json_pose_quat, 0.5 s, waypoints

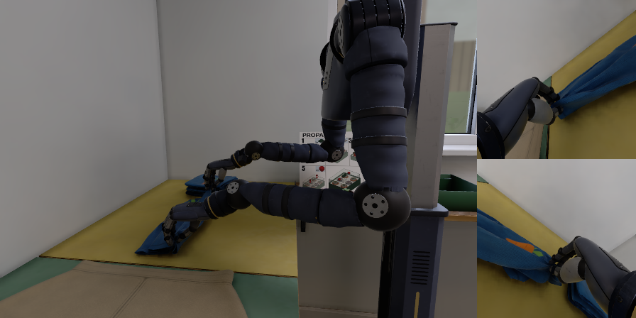R 526 -190 884, 37 0 -93, 93 1 37, 0, tips 16 41 124, 24 54 126, 4 51 125, -13 47 122, -28 49 110. L 513 169 844, 42 0 -91, -91 -1 -42, 0, tips 17 -43 122, 22 -57 125, 5 -55 124, -12 -51 121, -28 -53 109. Base. Camera 203 848 1183, 19 -97 -17, -98 -19 -2
{"right": {"position": [0.526, -0.190, 0.884], "rotation": [0.134, 0.690, 0.698, 0.136], "gripper": 0.000, "thumb": [0.016, 0.041, 0.124], "index": [0.024, 0.054, 0.126], "middle": [0.004, 0.051, 0.125], "ring": [-0.013, 0.047, 0.122], "little": [-0.028, 0.049, 0.110]}, "left": {"position": [0.513, 0.169, 0.844], "rotation": [0.153, -0.695, 0.686, -0.153], "gripper": 0.000, "thumb": [0.017, -0.043, 0.122], "index": [0.022, -0.057, 0.125], "middle": [0.005, -0.055, 0.124], "ring": [-0.012, -0.051, 0.121], "little": [-0.028, -0.053, 0.109]}, "base": [0.000, 0.000, 0.000]}

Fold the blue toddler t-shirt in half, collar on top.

{"right": {"position": [0.525, -0.189, 0.883], "rotation": [0.135, 0.690, 0.698, 0.137], "thumb": [0.019, 0.071, 0.107], "index": [0.019, 0.033, 0.117], "middle": [0.005, 0.042, 0.120]}, "left": {"position": [0.513, 0.169, 0.843], "rotation": [0.152, -0.695, 0.685, -0.153], "thumb": [0.019, -0.070, 0.108], "index": [0.020, -0.039, 0.118], "middle": [0.005, -0.047, 0.120], "little": [-0.027, -0.053, 0.109]}}
